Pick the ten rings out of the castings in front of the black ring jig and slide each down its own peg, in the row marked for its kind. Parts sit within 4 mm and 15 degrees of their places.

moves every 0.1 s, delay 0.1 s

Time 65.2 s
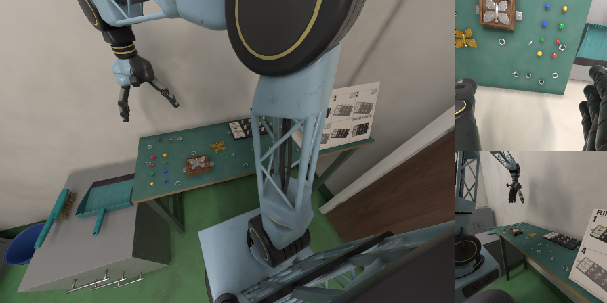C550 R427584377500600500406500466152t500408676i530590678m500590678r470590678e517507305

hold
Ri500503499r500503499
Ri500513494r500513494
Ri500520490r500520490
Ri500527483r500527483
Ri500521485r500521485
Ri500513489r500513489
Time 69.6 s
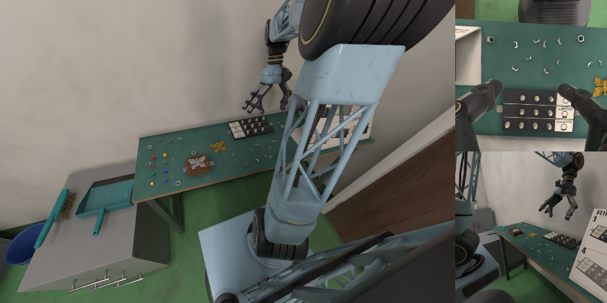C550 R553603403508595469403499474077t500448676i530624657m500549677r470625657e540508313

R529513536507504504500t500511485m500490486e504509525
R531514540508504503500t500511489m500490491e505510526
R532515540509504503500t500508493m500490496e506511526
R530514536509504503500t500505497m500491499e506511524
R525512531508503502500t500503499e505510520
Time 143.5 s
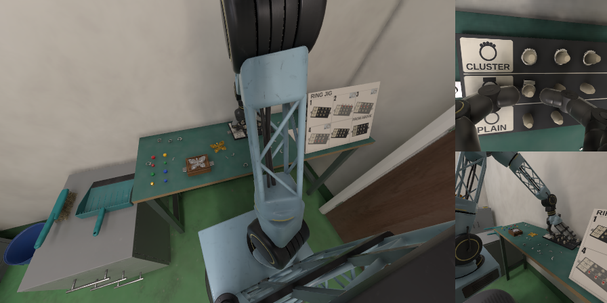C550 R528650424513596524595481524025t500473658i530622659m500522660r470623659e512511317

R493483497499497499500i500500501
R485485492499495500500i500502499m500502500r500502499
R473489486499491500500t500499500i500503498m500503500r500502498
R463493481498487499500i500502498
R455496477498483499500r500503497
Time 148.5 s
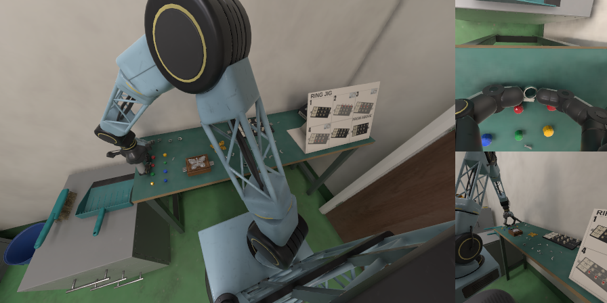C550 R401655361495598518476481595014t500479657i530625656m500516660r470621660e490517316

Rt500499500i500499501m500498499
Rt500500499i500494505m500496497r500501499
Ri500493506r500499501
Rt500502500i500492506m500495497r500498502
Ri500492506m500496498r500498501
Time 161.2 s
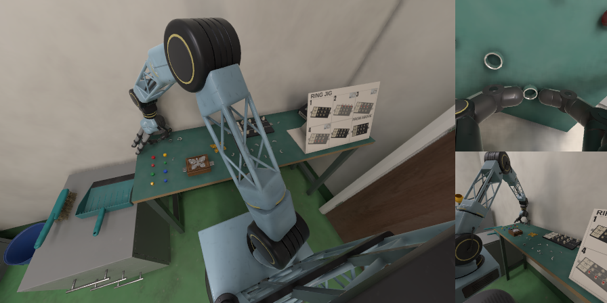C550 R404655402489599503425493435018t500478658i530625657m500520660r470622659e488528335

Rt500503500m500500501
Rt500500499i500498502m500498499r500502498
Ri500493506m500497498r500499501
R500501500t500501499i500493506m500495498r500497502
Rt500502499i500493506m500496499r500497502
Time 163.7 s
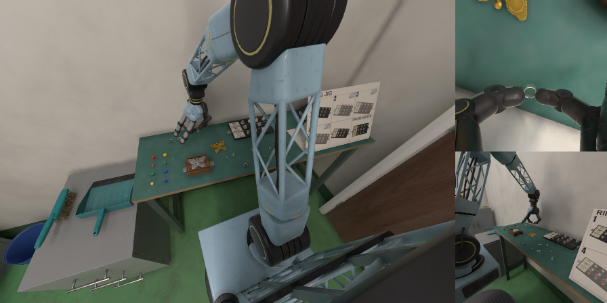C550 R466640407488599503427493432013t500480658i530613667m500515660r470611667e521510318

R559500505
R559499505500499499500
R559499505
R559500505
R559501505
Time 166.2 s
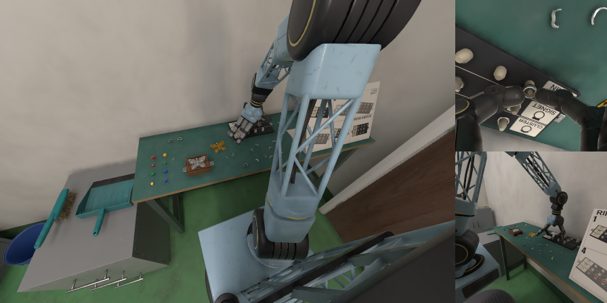C550 R530649413488599503428493431013t500479658i530618663m500515660r470614666e538510319

R500507500
R500504500i500506495r500507494
R500502500i500504497r500505496
Rt500501500i500501499m500499500r500501499
Rt500499500i500498501m500500499r500499501
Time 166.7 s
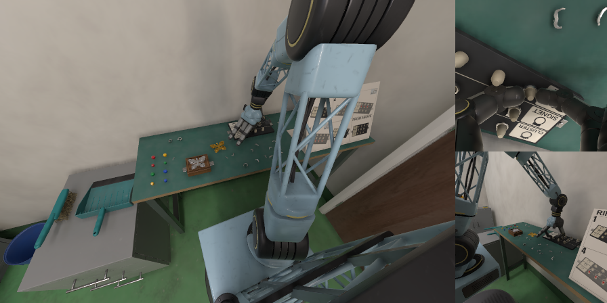C550 R530652413488599503428493431013t500480658i530619662m500516660r470616664e538510321

Ri500498502m500501500
Rt500498500i500497503
Rt500498500i500496503m500502500
Rt500496500i500499500m500504500
Ri500504497m500505500r500503498
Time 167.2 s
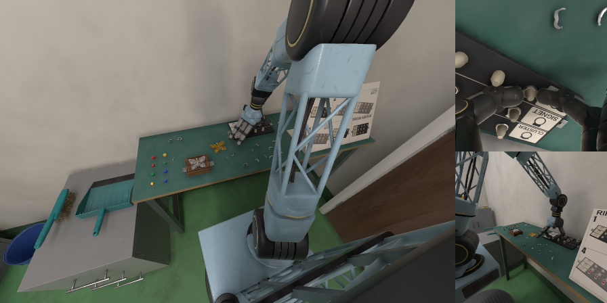C550 R530652413488599503428493431016t500478658i530612667m500517660r470615665e538510321

Rt500498500i500506495r500506495
Rr500506495
Ri500508493
Ri500509493r500505496
Rr500505496
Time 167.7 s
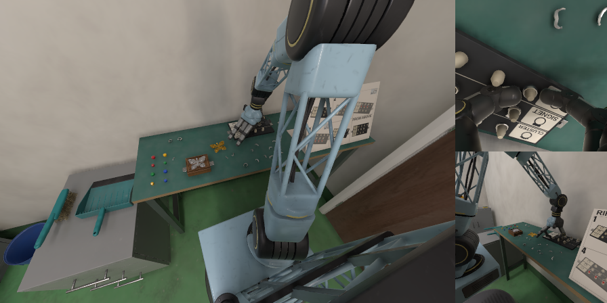C550 R530652413488599503428493431023t500475658i530620661m500522660r470619662e538510321

Rr500505495
Rr500503497
R500499500r500504497
R500495500r500503497
R500491500r500503497
R500487500
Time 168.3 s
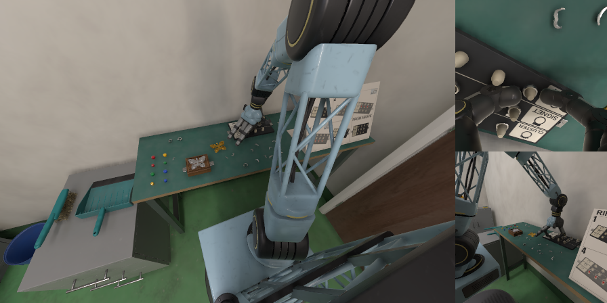C550 R530651413488599503428493431023t500475658i530624657m500522660r470623658e538510321

R499484500t500499500m500502500
R492484499499502500500t500495500m500506500
R483486498499504500500
R471490496500506500500
R461493495500508500500
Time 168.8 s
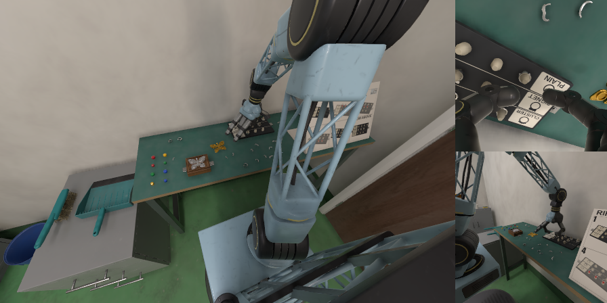C550 R526643413488599502426493433031t500472658i530624657m500526660r470625657e537509316

R452496494500511500500
R446497494500513500500
R443498493500513500500
R442499493500513501500
R443499493500513501500
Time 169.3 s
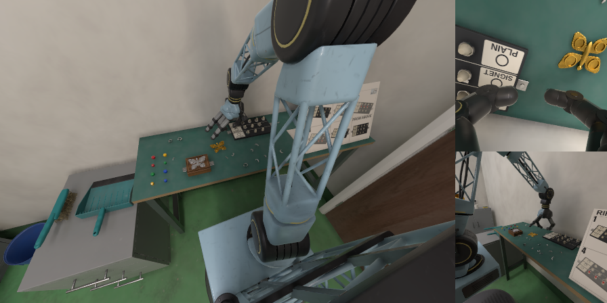C550 R501641410490599505414494449034t500470658i530624657m500528660r470625657e530508313

R443499493500513500500
R443499493500512500500
R443500493500512501500
R443500493501513501500
R443500493500513501500e474506504
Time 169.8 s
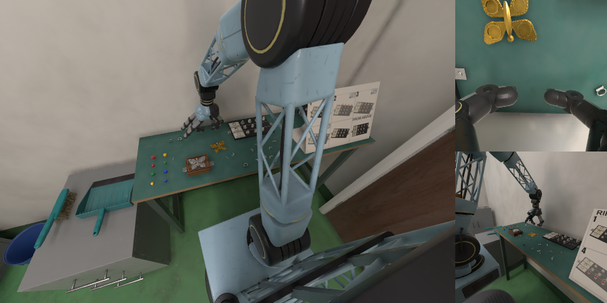C550 R470641407491599507404493471034t500470658i530624657m500528660r470625657e520509315

R443501493500513501500e472507506
R444502493500512500500
R452503494501511500500
R460504496501509501500
R472503497500506501500
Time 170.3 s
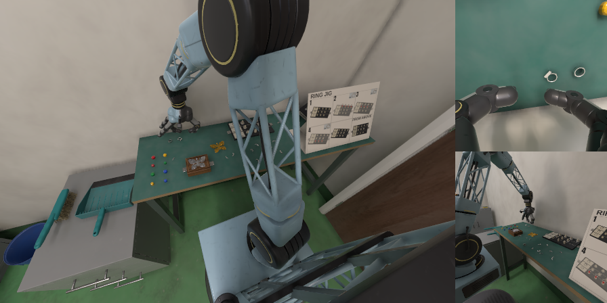C550 R439642403493599510400494497034t500470658i530624657m500528660r470625657e504514319

R482503498500504501500
R492501499
hold
hold
R500500500
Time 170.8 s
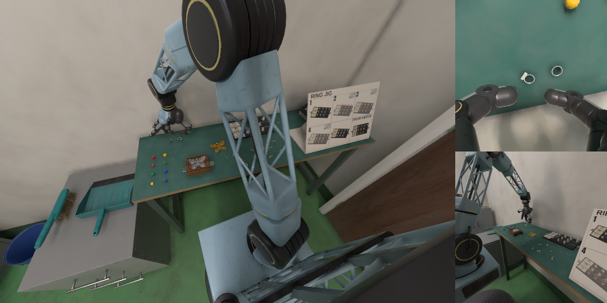C550 R432643403493599510400493502034t500470658i530624657m500528660r470625657e501515320

R500501500
R500508502
R501515504
R501520504
R501521503
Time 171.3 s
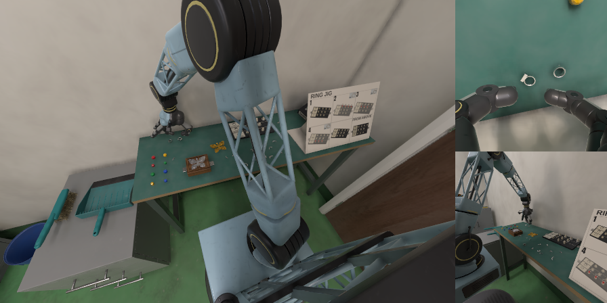C550 R432648404493599510400493502034t500470658i530624657m500528660r470625657e500517323

R501519502
R501516501
R500510500
R500506500
R500502500
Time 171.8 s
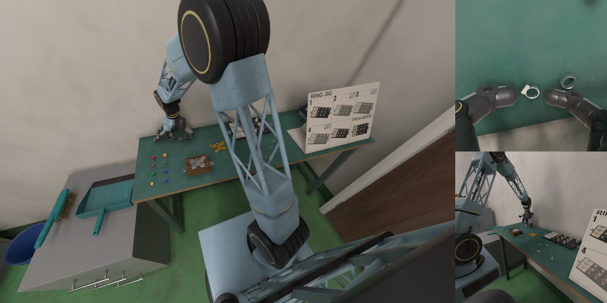C550 R432655404493599510400493502034t500470658i530624657m500528660r470625657e498519326

hold
Rt500503500m500498500
Rt500507500m500495500
Rt500506500
Rm500495500
Rm500495500
Rt500502500m500495500
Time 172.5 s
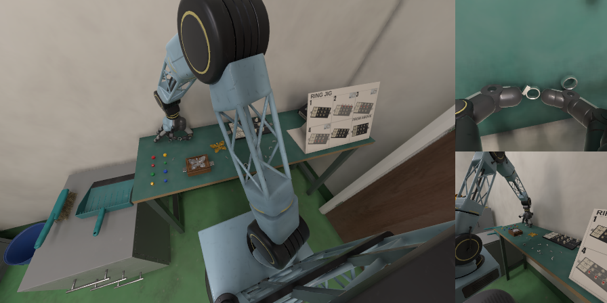C550 R432655405493599510400493502023t500476657i530624657m500523660r470625657e498519326

Rt500502500m500499500
Rt500499500i500499501m500498499r500499501
Ri500496503m500497498r500494505
Rt500501499i500495504m500496498r500493506
Ri500494505m500497499r500492506
Ri500492506r500492506
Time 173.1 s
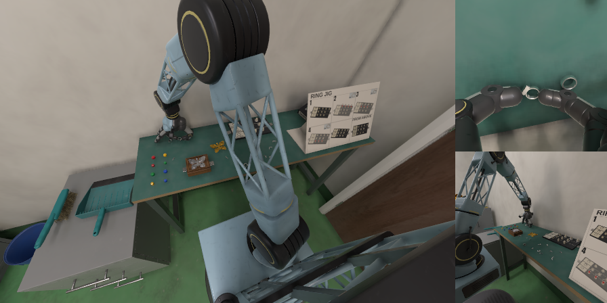C550 R432655405493599510400493502020t500476657i530619661m500520659r470618662e498519326

Rr500493505
hold
R500497500i500497502
R500493500
R500489500
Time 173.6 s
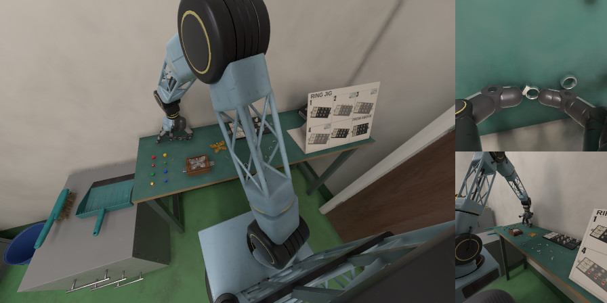C550 R432654404493599510400493502020t500476657i530612667m500519659r470611667e498519326

R501485500500501500500
R505479496500506500500
R509475490500513500500
R516477484500521499500
R524485480500529499500
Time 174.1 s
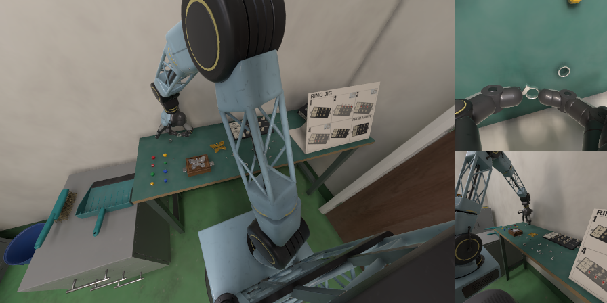C550 R435644402494599511401492515020t500476657i530612667m500519660r470611667e501515320

R531491478500535500500
R537494479500539500500
R540496484499540499500
R541497489499540499500
R543498494499541499500
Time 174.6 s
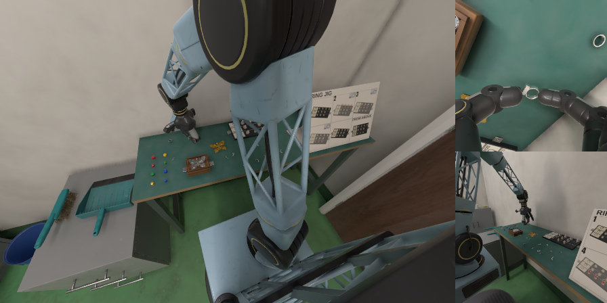C550 R456640391503599512439492579020t500476657i530612667m500519660r470611667e510508304

R545499498500542499500
R546499503500542499500
R546500506500543499500
R546500511500543500500
R545500514499543500500
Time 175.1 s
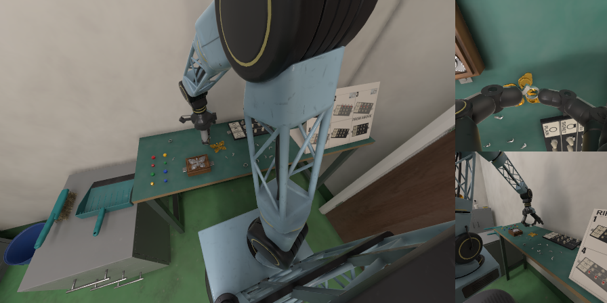C550 R478640392510599507506492600020t500476657i530612667m500519660r470611667e514507302

R545500517499543499500
R544500519500543499500
R542500520500543499500
R542500522500543499500
R541500524500542499500
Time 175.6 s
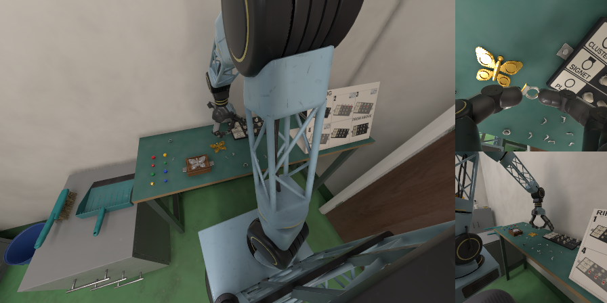C550 R501640401511599497576494564020t500476657i530612667m500519660r470611667e514508307

R540500524500542499500
R539500525501542500500
R538500526501543500500
R539500527500543499500
R537501528500542499500
